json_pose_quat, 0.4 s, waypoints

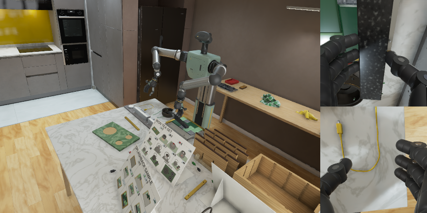R 482 -317 155, 41 -9 -91, -1 -100 9, 61, tips 0 -41 145, 23 39 147, 0 38 147, -23 38 146. L 496 164 116, 13 -5 -99, 99 -3 13, 33, tips 0 24 144, 23 -28 147, 0 -27 147, -23 -26 146. Base. Camera 1652 1329 1080, -56 -68 -47, -79 60 7
{"right": {"position": [0.482, -0.317, 0.155], "rotation": [0.045, 0.976, 0.005, 0.212], "gripper": 0.061, "thumb": [0.000, -0.041, 0.145], "index": [0.023, 0.039, 0.147], "middle": [0.000, 0.038, 0.147], "ring": [-0.023, 0.038, 0.146]}, "left": {"position": [0.496, 0.164, 0.116], "rotation": [0.062, 0.717, 0.694, 0.029], "gripper": 0.033, "thumb": [0.000, 0.024, 0.144], "index": [0.023, -0.028, 0.147], "middle": [0.000, -0.027, 0.147], "ring": [-0.023, -0.026, 0.146]}, "base": [0.000, 0.000, 0.000]}

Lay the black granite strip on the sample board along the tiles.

{"right": {"position": [0.483, -0.318, 0.155], "gripper": 0.062, "thumb": [0.000, -0.040, 0.145], "index": [0.023, 0.039, 0.146], "ring": [-0.023, 0.038, 0.147]}, "left": {"position": [0.493, 0.214, 0.093], "rotation": [-0.008, 0.721, 0.692, -0.007], "gripper": 0.018, "thumb": [0.000, -0.005, 0.131], "index": [0.023, -0.010, 0.142], "middle": [0.000, -0.010, 0.141], "ring": [-0.023, -0.009, 0.140]}}
